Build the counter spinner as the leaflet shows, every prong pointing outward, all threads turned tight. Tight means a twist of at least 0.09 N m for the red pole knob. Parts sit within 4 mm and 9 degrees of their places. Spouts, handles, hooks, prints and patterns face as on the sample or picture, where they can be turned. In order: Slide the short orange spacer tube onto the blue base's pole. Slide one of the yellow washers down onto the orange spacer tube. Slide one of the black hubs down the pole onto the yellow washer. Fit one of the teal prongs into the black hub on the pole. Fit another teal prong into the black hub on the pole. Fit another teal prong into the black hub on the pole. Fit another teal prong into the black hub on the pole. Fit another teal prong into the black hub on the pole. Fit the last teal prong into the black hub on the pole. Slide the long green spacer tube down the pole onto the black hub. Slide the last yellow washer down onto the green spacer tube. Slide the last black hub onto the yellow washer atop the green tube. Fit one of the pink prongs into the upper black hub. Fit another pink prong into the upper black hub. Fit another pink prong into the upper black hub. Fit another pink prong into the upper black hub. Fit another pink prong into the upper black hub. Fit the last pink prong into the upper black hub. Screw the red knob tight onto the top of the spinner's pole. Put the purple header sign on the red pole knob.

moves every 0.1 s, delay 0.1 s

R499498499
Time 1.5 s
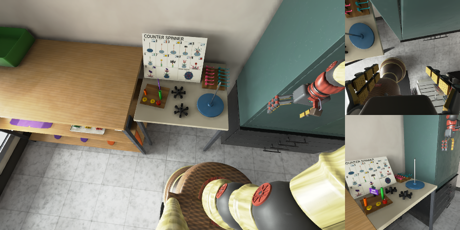C565 R627661328500600499597500477132e571531263

R499499498
R499499497 B502500500
R498499494 B505500500
R498498493 B507500500
R497498491 B509500500
R497498488 B511500500
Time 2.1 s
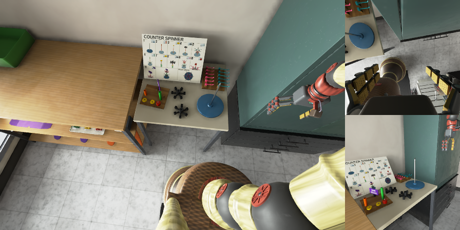C565 R627661327500600499597500477132e571531263

R496498486 B513500500
R496499486 B514500500
R496499485 B515500500
R495499484 B515500500
R495498484 B516500500
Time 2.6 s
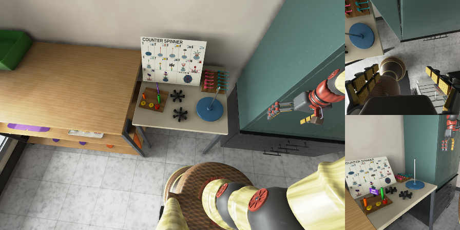C565 R625661320500600499597500477132e568530258

R495498483 B516500500
R496498484 B515500500
R496499485 B514500500
R497499486 B514500500
R497499488 B512500500
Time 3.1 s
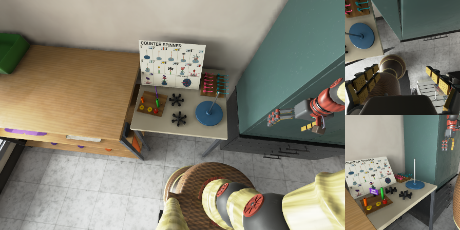C565 R623661312500600500597500477132e564528253

R497498490 B510500500
R497498491 B508500500
R498498493 B506500500
R498499495 B504500500
hold
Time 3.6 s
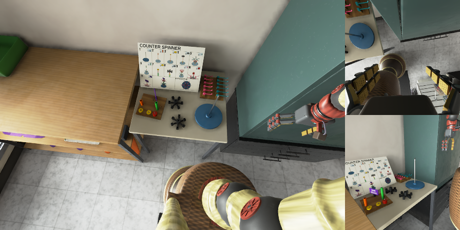C565 R622661307500600499597500477132e562528250

hold
hold
hold
hold
hold
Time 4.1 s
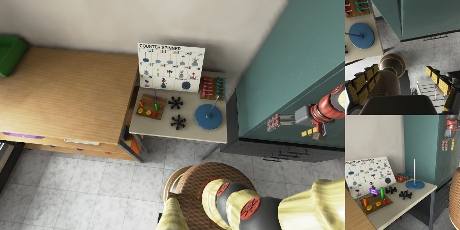C565 R622661307500600499597500477132e562528250

R499498499e498505499
Re497508497
Re496509497
Re496509497
Re496511497
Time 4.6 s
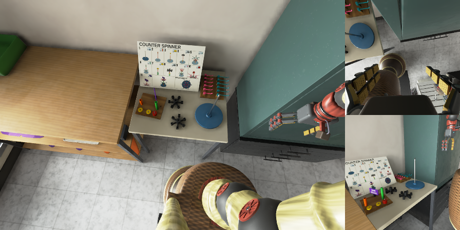C565 R622657307500600499597500477132e560527249

Re495513496
Re495514495
Re494515495
Re494516495
Re495516495
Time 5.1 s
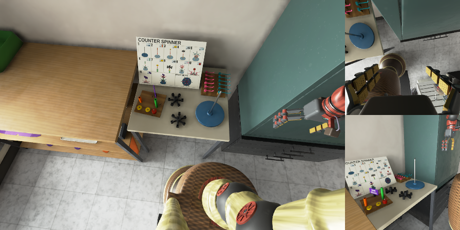C565 R622649307500600499597500477132e557525246

Re495515496
R500498499e496515496
Re496515496
Re496515496
Re496515497
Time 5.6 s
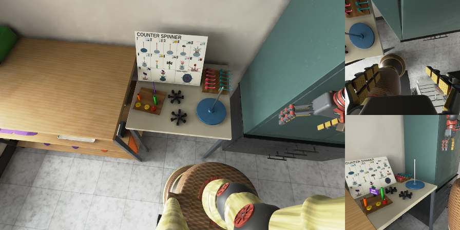C565 R622640307500600499597500477132e554525243

R499499499e497515497
Re497514497
Re497514497
Re497514498
Re498514498
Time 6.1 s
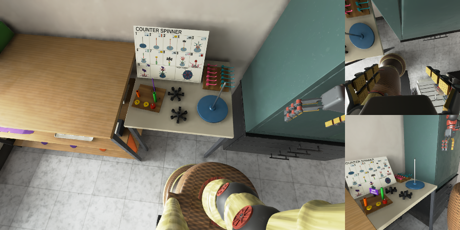C565 R622631307500600499597500477132e551524240

Re497514497
Re497515497
Re498515498
Re498514498
Re498514498
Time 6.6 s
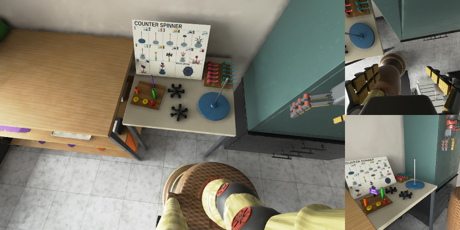C565 R622623307500600499597500477132e549524238

Re498514498
Re498514498
Re499514499
R499500499e499514499
Re499514499
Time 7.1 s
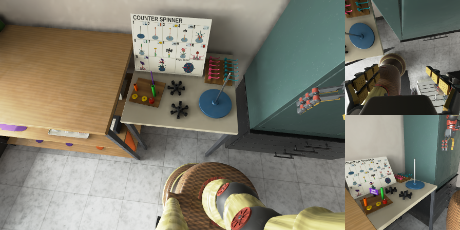C565 R622615307500600499597500477132e548523237

Re499514499
Re499514499
Re500512500
Re500508500
Re501504500
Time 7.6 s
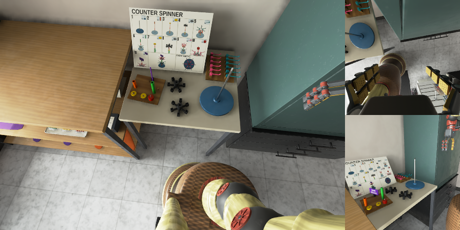C565 R622608307500600499597500477132e547523236

hold
hold
R500498499
R499497499
R492498502
R482500506
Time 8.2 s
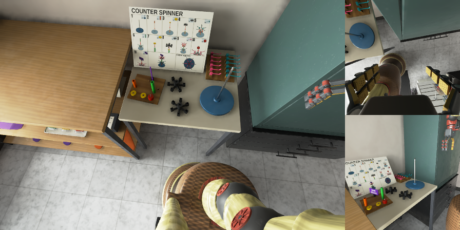C565 R622607307500600499597500477132e547524236

R470503511
R460506515501500500460
R454509518502501500460
R451511519503502500460
R450512519504503500500
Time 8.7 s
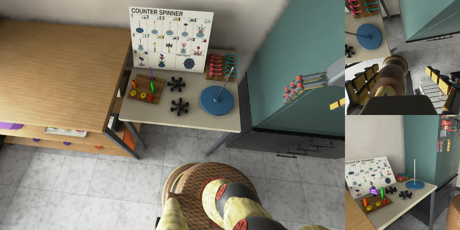C565 R605610314501600500597499476132e544524231

R450512519505503500460
R450512519506504501460
R450512519506504501460
R450513519505504500460
R450513519505504500460
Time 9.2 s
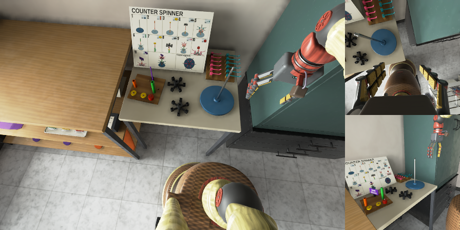C565 R579617324503600507595499469099e544526223

R450513519505504500460
R450513519506504500460
R451513519506504500460
R451513518505503500465
R450514519505503500500
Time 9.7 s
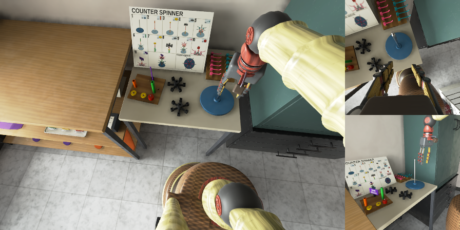C565 R552625335508599515592499462053e550526224

R450514519505504500500
R451514519505504500500
R451514519505504499500
R451514519505504499500
R450513519505504499500
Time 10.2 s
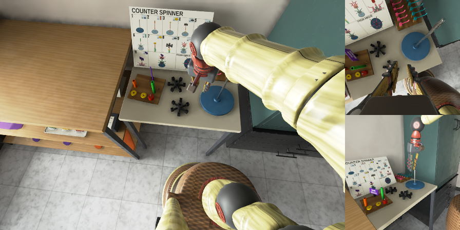C565 R525633345513597522589499455027e549526238

R451513519505504499500
R451514519505504499500
R451514519504503499500
R451514520504503499500
R451513520505504499500
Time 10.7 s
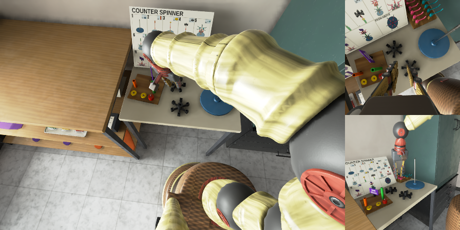C565 R499641355519594528586499448027e538529256

R451513519505504499500
R451513519505504499500
R451514520504504498500
R451514520504503498500
R452514520504503498500
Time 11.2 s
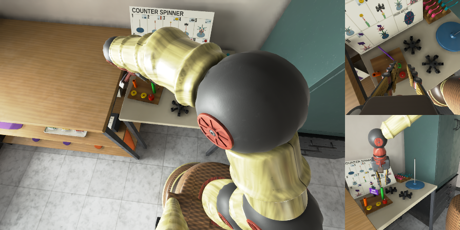C565 R473649366525591533581499441027e518538273

R454513519504503499500
R456512518503502500500
R463510515
R473507511501500500500
R485504506
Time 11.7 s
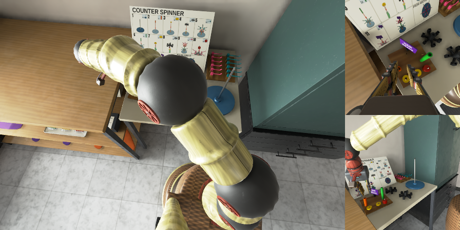C565 R449656375530589536578499438027e500552284

R494501502
hold
hold
hold
hold
